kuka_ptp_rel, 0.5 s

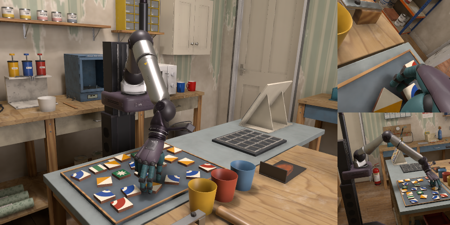R joints 31 63 9 66 -61 34 84, 649 -353 889, 1 -1 -100, 42 -91 1, 64, tips 15 7 124, 24 86 125, 6 87 125, -10 40 66, -21 39 60. Torso joints 738. Base. Camera 1239 -850 1311, -71 66 -24, 68 73 3

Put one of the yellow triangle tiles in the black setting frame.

PTP_REL {A1 -0.27, A2 0.76, A3 -0.51, A4 -0.31, A5 -0.13, A6 -0.48, A7 0.48}
GRIP(64.4)
